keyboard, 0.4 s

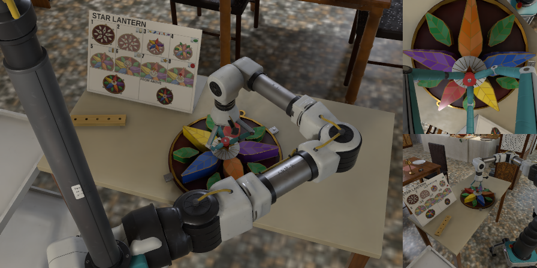R 27 1239 943, 0 100 0, -98 0 18, 25, tips 0 -19 168, 16 9 167, -16 10 167. Base. Camera 1304, -3 78 63, 100 4 0

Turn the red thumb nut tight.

> e14 z6 thumb 0 -5 1 index 4 3 1 middle -4 3 1
